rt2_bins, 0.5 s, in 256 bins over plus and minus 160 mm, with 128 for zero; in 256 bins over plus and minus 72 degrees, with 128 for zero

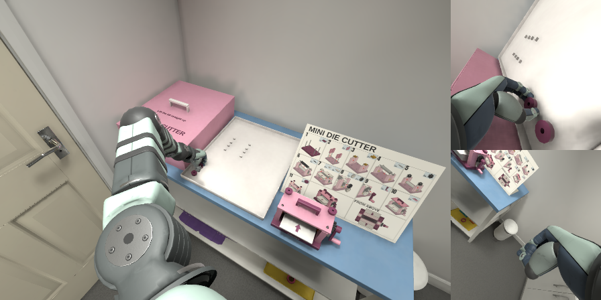R 393 -411 244, -1 0 -100, 94 35 -1, 0, tips 18 37 68, 15 38 104, 5 37 62, -9 34 56. L 367 633 17, 0 1 -100, -92 -39 0, 19, tips 12 -22 105, 20 -52 106, 6 -55 105, -9 -34 51. Base. Head 54 46. Camera 100 67 756, 41 57 -72, 81 -58 0

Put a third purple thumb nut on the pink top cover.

0 128 128 128 128 128 128 255 128 128 128 128 128 128 128 128 128 128 128 128 129 122 148 128 128 128 242 128 127 127 128 129 127 128 128 128 128 127 125 128 128 128 128 128
